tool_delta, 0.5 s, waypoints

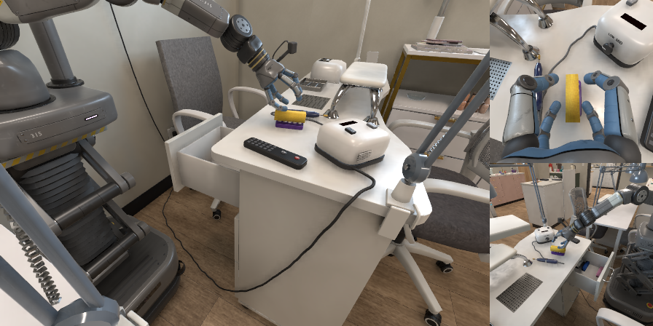R 140 196 650, 71 70 -9, -63 57 -53, 54, tips 0 -34 123, 33 0 123, 0 34 123, -34 0 123. Camera 475, 1 55 84, 100 -2 0

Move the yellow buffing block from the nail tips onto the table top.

R497505515500498500499t500500500i499500500m500500500r500500500
